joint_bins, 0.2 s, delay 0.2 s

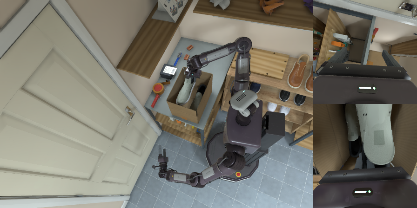R joints -5 135 11 114 -66 46 -128, 408 -345 1080, 0 9 -100, 98 -19 -2, 9. L joints 45 32 -84 35 16 72 -20, 607 178 770, 30 -95 -5, 13 -1 99, 110. Torso joints 689. Base. Camera 199 436 2394, 31 -36 -88, -94 -25 -23

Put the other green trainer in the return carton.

108 129 129 126 138 117 134 0 128 129 128 130 128 127 128 254 127 128 128 128
